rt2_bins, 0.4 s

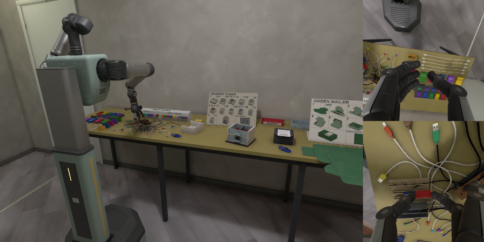R 546 -54 73, 4 -10 -99, 98 21 2, 31, tips 0 -25 145, 23 95 135, 0 23 146, -23 94 136. L 398 333 334, 1 1 -100, -1 100 1, 15, tips 0 17 144, 23 -15 146, 0 -16 146, -23 -15 146. Base. Camera -1002 -979 659, 89 31 -32, 31 -95 -4

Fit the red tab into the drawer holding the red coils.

0 127 125 129 128 128 130 223 128 128 128 128 128 128 128 128 128 128 128 128 128 128 128 128 128 128 223 128 128 128 128 128 128 128 128 128 128 128 128 128 128 128
